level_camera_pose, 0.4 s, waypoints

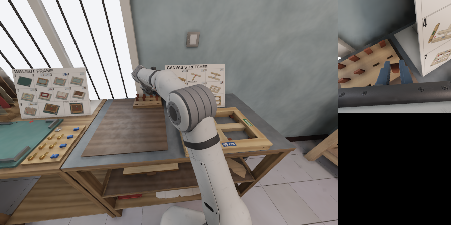R -86 348 684, 23 76 61, 94 0 -35, 19. Base. Camera 461, 0 60 80, 100 0 0
R478587421523576561594500465019 B500500500

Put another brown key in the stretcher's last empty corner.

R491590408532591525563500423017
